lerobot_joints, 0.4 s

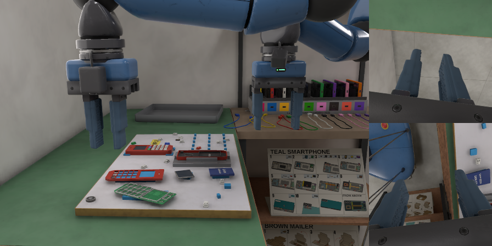R joints -47 13 96 0 -109 130, 375 100 162, 0 0 -100, 99 13 0, 64. L joints 10 38 60 0 -98 80, 642 313 180, 0 1 -100, -100 0 0, 27. Torso joints 817. Base. Camera 425 797 322, 19 -96 -22, -98 -19 -3
{"right_j1.pos": -47.0, "right_j2.pos": 13.2, "right_j3.pos": 96.0, "right_j4.pos": 0.1, "right_j5.pos": -109.0, "right_j6.pos": 129.6, "right_grip.pos": 68, "left_j1.pos": 9.8, "left_j2.pos": 37.6, "left_j3.pos": 60.3, "left_j4.pos": -0.3, "left_j5.pos": -97.9, "left_j6.pos": 80.3, "left_grip.pos": 29, "t1.pos": 816.7, "forward.pos": 0.0, "left.pos": 0.0, "turn_left.pos": 0.0}

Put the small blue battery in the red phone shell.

{"right_j1.pos": -47.1, "right_j2.pos": 13.2, "right_j3.pos": 96.1, "right_j4.pos": 0.1, "right_j5.pos": -109.0, "right_j6.pos": 129.7, "right_grip.pos": 68, "left_j1.pos": 9.9, "left_j2.pos": 37.5, "left_j3.pos": 60.7, "left_j4.pos": -0.3, "left_j5.pos": -98.1, "left_j6.pos": 80.2, "left_grip.pos": 29, "t1.pos": 816.7, "forward.pos": 55.3, "left.pos": -34.3, "turn_left.pos": 2.5}
